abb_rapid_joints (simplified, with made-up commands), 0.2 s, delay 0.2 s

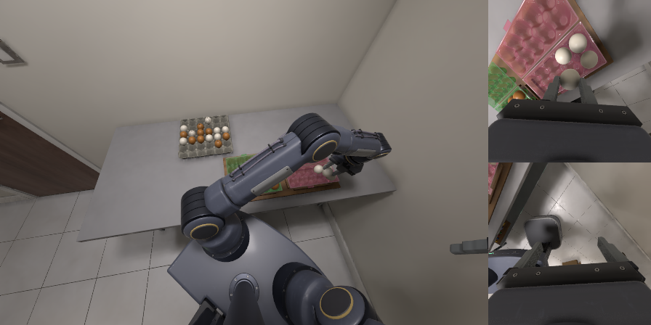R joints 19 -5 0 100 -19 79 -17, 326 -398 1155, 0 0 -100, 0 -100 0, 110. L joints -36 74 -8 53 -21 73 41, 546 -74 924, 1 22 -97, -2 -97 -22, 38. Torso joints 569. Base. Head 35 58. Camera 29 37 1568, 43 30 -85, 57 -82 0
T_ROB_R: MoveAbsJ [19.3,-5.2,-0.3,99.9,-19.2,79.0,-17.0], v10, fine, tool0;
T_ROB_R: g_MoveTo 110.0;
T_ROB_L: MoveAbsJ [-36.5,73.6,-8.2,53.2,-20.6,72.8,41.2], v10, fine, tool0;
T_ROB_L: g_MoveTo 37.5;
Set_torso [568.8];
Set_base [0.0,0.0,0.0];
Set_head [35.0,58.0];

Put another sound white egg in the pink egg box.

T_ROB_L: MoveAbsJ [-35.4,77.7,-8.6,53.1,-20.9,68.7,42.0], v150, fine, tool0;
T_ROB_L: g_MoveTo 35.1;
